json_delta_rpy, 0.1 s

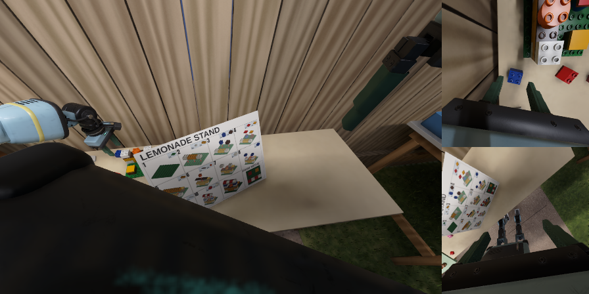R 336 -144 1252, 0 0 -100, 0 -100 0, 110. L 365 634 834, 3 2 -100, -95 -31 -3, 50. Base. Head 20 52. Camera 144 24 1377, 58 21 -79, 34 -94 0

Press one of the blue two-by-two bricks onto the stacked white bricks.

{"left": {"position": {"x": 0.9, "y": 0.0, "z": -9.8}, "rotation": {"roll": -0.4, "pitch": 0.6, "yaw": -0.1}}}
